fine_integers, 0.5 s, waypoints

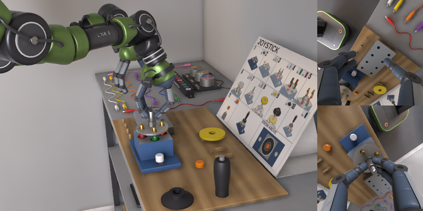R 605 130 141, -18 8 -98, -87 46 20, 10, tips 0 -13 144, 12 13 146, -12 14 146. L 594 371 142, -6 -3 -100, 86 50 -7, 63, tips 0 41 145, 12 -39 147, -12 -40 147. Base. Camera 395 -940 601, 19 91 -37, 97 -23 -6
60527,12953,14101,15612,-25835,-2455,967,0,-1341,14418,1151,1306,14592,-1152,1364,14565,59438,37071,14156,-15526,-26891,933,6327,0,4065,14533,1152,-3947,14666,-1151,-3998,14660,0,0,0

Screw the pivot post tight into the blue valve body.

60498,12972,14040,15399,-25585,-3225,1511,0,-1536,14438,1152,1512,14595,-1152,1571,14567,59424,37063,14170,-15527,-26893,924,6368,0,4060,14529,1152,-3895,14638,-1151,-3948,14635,0,6,-2
